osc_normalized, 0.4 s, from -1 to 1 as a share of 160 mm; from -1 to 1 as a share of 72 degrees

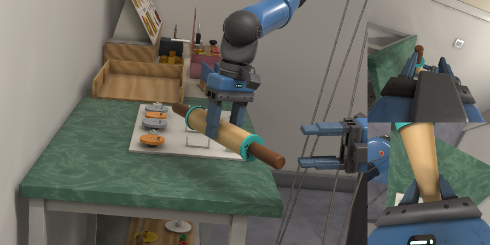R 525 76 116, 9 -2 -100, 100 4 8, 49. L 474 284 146, 90 -43 -8, 12 5 99, 56. Base. Camera 1241 1092 476, -50 -82 -27, -86 50 9

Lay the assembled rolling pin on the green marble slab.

[0.129, -0.255, -0.166, 0.022, -0.060, 0.216, 0.15, 0.000, 0.000, 0.000, 0.000, 0.000, 0.000, -0.20, 0.000, 0.000, 0.000]
